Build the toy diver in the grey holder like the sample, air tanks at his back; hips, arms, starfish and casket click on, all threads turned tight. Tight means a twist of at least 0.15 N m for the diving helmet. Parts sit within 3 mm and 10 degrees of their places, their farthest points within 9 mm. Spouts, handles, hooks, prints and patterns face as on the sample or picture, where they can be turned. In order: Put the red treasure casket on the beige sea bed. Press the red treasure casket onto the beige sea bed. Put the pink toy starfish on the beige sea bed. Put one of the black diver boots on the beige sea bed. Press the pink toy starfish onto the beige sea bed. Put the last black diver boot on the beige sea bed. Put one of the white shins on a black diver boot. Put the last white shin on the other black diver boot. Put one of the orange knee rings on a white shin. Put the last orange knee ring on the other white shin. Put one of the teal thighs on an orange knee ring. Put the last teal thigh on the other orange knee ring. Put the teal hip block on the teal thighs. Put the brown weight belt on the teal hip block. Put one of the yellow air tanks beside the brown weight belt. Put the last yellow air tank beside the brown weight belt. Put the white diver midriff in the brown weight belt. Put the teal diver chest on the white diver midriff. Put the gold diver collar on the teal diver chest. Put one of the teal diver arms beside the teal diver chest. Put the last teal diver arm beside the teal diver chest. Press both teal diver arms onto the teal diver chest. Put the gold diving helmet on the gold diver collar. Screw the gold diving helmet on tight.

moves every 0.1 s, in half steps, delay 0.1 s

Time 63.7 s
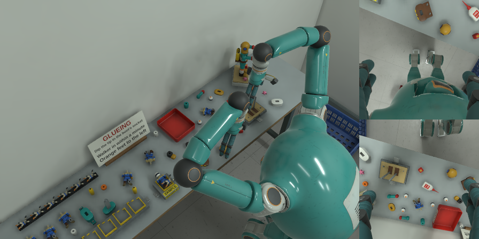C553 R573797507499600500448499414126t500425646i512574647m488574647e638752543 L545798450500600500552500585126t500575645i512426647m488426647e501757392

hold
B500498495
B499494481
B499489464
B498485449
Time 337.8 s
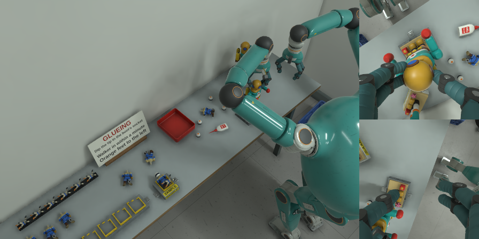C553 R620810550500600500587500451058t500462646i512537646m488537647e687759580 L583814538500600500400500509034t500526645i512475646m488473646e543761475

L500500500500610500500t500481493i500513496m500516495
L502500500500610500500t500479492i500515496m500518495
L502500500500608500500t500478491i500515495m500519494
L502500500500608500500t500478492e494512506
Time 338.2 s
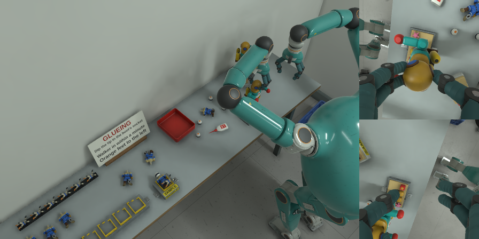C553 R620810550500600500587500451058t500462646i512537646m488537647e687759580 L583814538500600500439500579033t500525645i512476646m488473646e541765477

L502500500502610500500
L502500500502610500500
L500500500500608500500
L500500500500608500500e498510506
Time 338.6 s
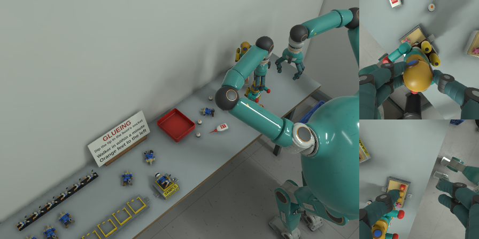C553 R620810550500600500587500451058t500462646i512537646m488537647e687758580 L583814538500600500517500598033t500525645i512476646m488473646e540769478

L500500498500610500500
L500500498500608500500
L500502500502608500500
L500502500502610500500e494516504
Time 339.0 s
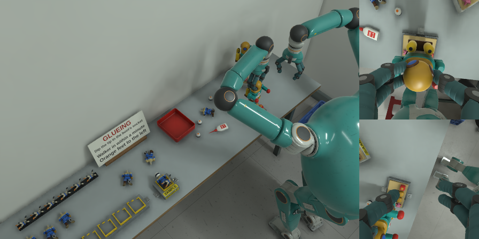C553 R620810550500600500587500451058t500462646i512537646m488537647e687758580 L583814538500600500578500562033t500525645i512476646m488474646e539771480

L500500498500610500500
L500500496500608500500
L500502498500608500500e496516506
L500502498500608500500
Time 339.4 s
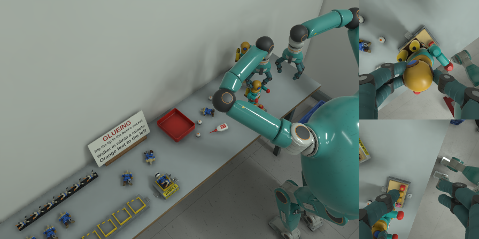C553 R620810550500600500587500451058t500462646i512537646m488537647e687759580 L583814538500600500597500474033t500525645i512476646m488474646e538775482

L500502498500610500500
L500502498500610498500e498502498
L498500498500608500500
L498500498500608500500e500500500
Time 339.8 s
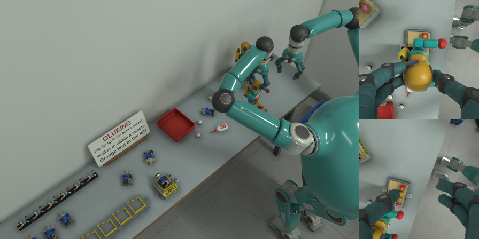C553 R620810550500600500587500451058t500462646i512537646m488537647e687758580 L583815538500600500546500411033t500525645i512476646m488474646e538778482

L500500500500608500500e502494498
L498500500500604500500
L498500500500586500500e498508504
L498500500500562500500t500483494i500511497m500515496
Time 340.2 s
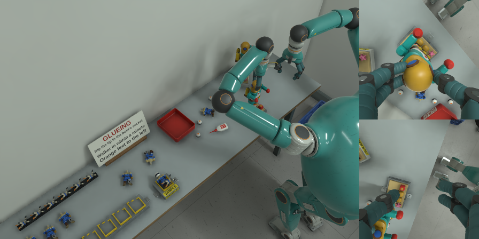C553 R620810550500600500587500451058t500462646i512537646m488537647e687759580 L583815538500600500480500402033t500525645i512476646m488474646e538778483

L500500500500534500500t500494498i500504499m500505499
L500500500t500501500i500499500m500499500
Lt500502500i500498500m500498500
Lt500503500i500497500m500497500
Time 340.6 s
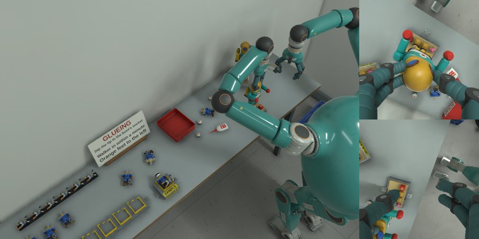C553 R620810550500600500587500451058t500462646i512537646m488537647e687758580 L583815538500600500459500409038t500528645i512474646m488471646e537779483

Lt500504500i500496500m500496500
Lt500509500i500491500m500493500
Lt500507500m500495500
Li500495500
hold
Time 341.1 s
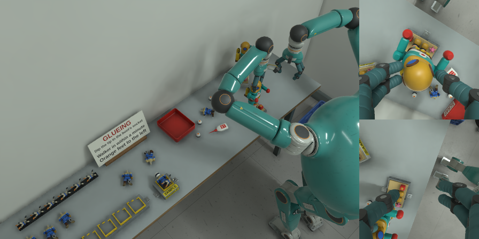C553 R620810550500600500587500451058t500462646i512537646m488537647e687758580 L583815538500600500459500409050t500534645i512467646m488466646e537779483

L500500500500496500500
L500500500500476500500
L500500500500452500500
L500500500500424500500e502484490
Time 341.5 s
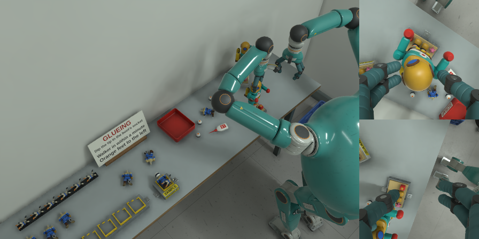C553 R620810550500600500587500451058t500462646i512537646m488537647e687758580 L583815538500600500467500406053t500536645i512466646m488465646e537778483

L500500500500402500500
L502500500500392500500
L502500500500390498500e504482490
L500500500500390498500
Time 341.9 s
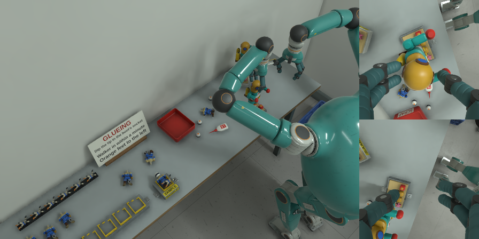C553 R620810550500600500587500451058t500462646i512537646m488537647e687758580 L583815538500600500543500410053t500536645i512466646m488465646e538774481

L500500500500388500500
L500500500498388500500e506480492
L500500502500390500500
L500498502500390500500
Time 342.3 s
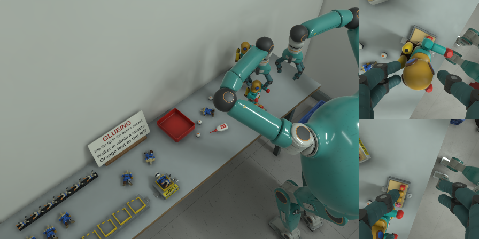C553 R620810550500600500587500451058t500462646i512537646m488537647e687759580 L583815538500600500596500473053t500536645i512466646m488465646e539770479

L500500500500390500500e506482492
L500500500500390500500
L500500500500390500500
L500500500500388500500e508480492
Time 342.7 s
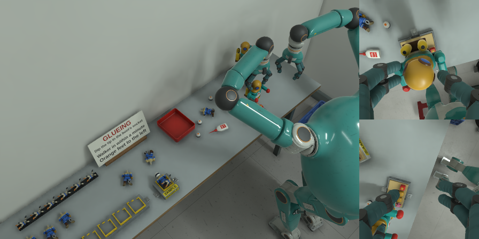C553 R620810550500600500587500451058t500462646i512537646m488537647e687758580 L583815538500600501585500553053t500536645i512466646m488465646e540767477

L498500500500388500500
L498500500500390500500
L500500500500390500500e508482494
L500500502500390500500
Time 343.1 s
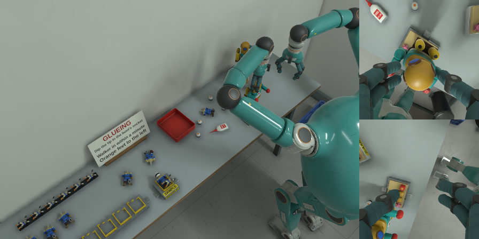C553 R620810550500600500587500451058t500462646i512537646m488537647e687758580 L583815538499600500516500599053t500536645i512466646m488465646e542763476

L500500500500390498500
L498500500500390498500
L498498500500388500500
L500500500498388500500e504494500
